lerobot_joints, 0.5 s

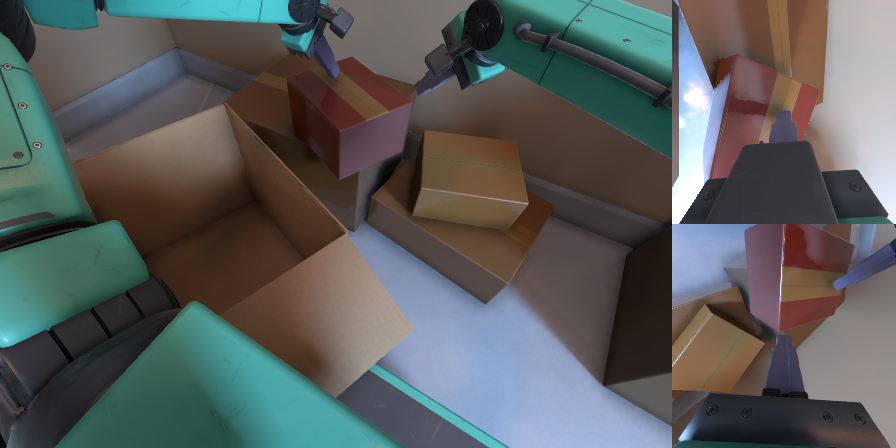R joints 109 1 -98 66 102 -52 97, 595 164 424, 38 52 -77, 36 68 64, 0. L joints -30 130 23 97 109 -42 119, 599 345 400, 57 -4 -82, 82 2 57, 0. Torso joints 79. Head 32 54. Camera 114 39 700, 49 30 -82, 52 -85 0
{"right_j1.pos": 108.9, "right_j2.pos": 1.1, "right_j3.pos": -97.9, "right_j4.pos": 66.5, "right_j5.pos": 101.7, "right_j6.pos": -51.5, "right_j7.pos": 96.9, "right_grip.pos": 0, "left_j1.pos": -29.5, "left_j2.pos": 130.0, "left_j3.pos": 23.4, "left_j4.pos": 97.4, "left_j5.pos": 108.7, "left_j6.pos": -42.4, "left_j7.pos": 119.5, "left_grip.pos": 0, "t1.pos": 78.6, "pan.pos": 31.6, "tilt.pos": 54.4}

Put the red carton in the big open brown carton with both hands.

{"right_j1.pos": 108.9, "right_j2.pos": 1.1, "right_j3.pos": -97.9, "right_j4.pos": 66.5, "right_j5.pos": 101.7, "right_j6.pos": -51.5, "right_j7.pos": 96.9, "right_grip.pos": 0, "left_j1.pos": -33.3, "left_j2.pos": 126.5, "left_j3.pos": 27.9, "left_j4.pos": 87.9, "left_j5.pos": 119.8, "left_j6.pos": -47.6, "left_j7.pos": 122.9, "left_grip.pos": 0, "t1.pos": 78.6, "pan.pos": 31.6, "tilt.pos": 54.4}
